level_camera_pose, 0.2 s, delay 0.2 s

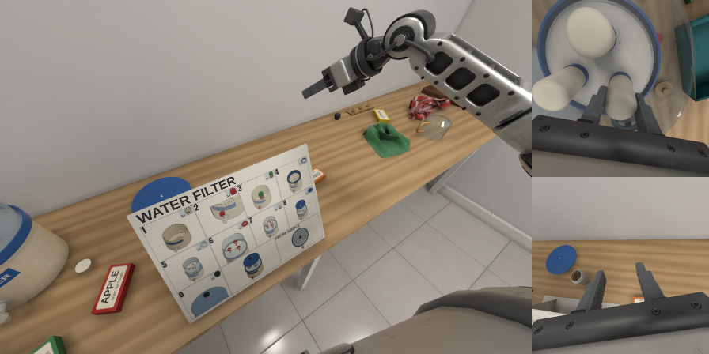R 122 212 507, -55 65 52, 69 0 73, 47. L -688 357 149, 0 100 0, -6 0 -100, 41. Base. Camera 576, 0 73 69, 100 0 0
R531553377445565552569500573047 L328589287500600500494500400041 B500500500

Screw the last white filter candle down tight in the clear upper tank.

L328589287500600500497500400031
